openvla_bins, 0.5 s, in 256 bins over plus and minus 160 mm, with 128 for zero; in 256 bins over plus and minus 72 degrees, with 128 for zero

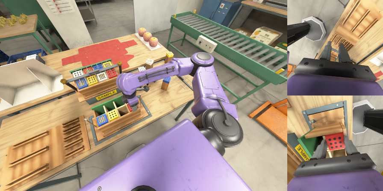R -68 59 584, 0 55 83, 47 73 -49, 56. L -462 225 263, 0 55 84, -78 -53 35, 26. Base. Head -31 57. Camera 666, 0 -55 -83

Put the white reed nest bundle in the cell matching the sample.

141 101 96 128 129 129 151 128 128 128 128 128 128 70 128 128 128 128 128
